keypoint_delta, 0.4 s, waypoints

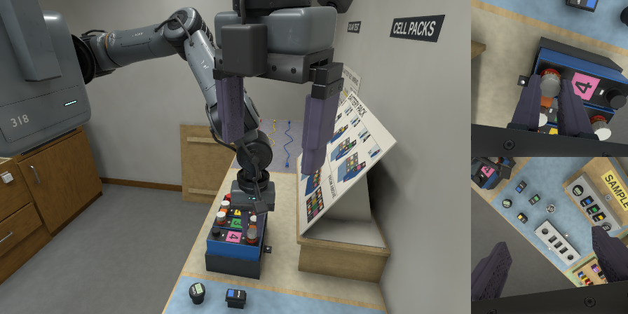R 34 110 249, 3 100 5, 73 2 -69, 94. L 32 430 467, 0 100 1, -100 0 9, 23. Base. Camera 563, -1 45 89, 100 2 0

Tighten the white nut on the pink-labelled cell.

R500500500 L500500499517500544489499452 B500500500
